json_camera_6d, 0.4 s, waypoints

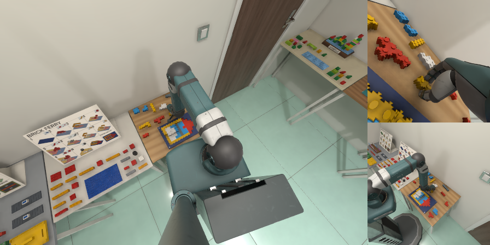R -97 -80 1106, 4 34 94, -54 -78 31, 32, tips 15 23 124, 21 70 125, 4 70 125. Base. Camera 994, 0 -42 -91
{"arm": {"position": [-0.097, -0.080, 1.106], "rotation": [-0.841, 0.521, -0.148, -0.540, -0.784, 0.307], "gripper": 0.032, "thumb": [0.015, 0.023, 0.124], "index": [0.021, 0.070, 0.125], "middle": [0.004, 0.070, 0.125]}, "base": [0.000, 0.000, 0.000]}

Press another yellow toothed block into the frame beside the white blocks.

{"arm": {"position": [-0.096, -0.079, 1.106], "rotation": [-0.841, 0.520, -0.146, -0.539, -0.784, 0.308], "gripper": 0.023, "thumb": [0.015, 0.028, 0.124], "index": [0.021, 0.065, 0.125], "middle": [0.004, 0.066, 0.125]}, "base": [0.000, 0.000, 0.000]}
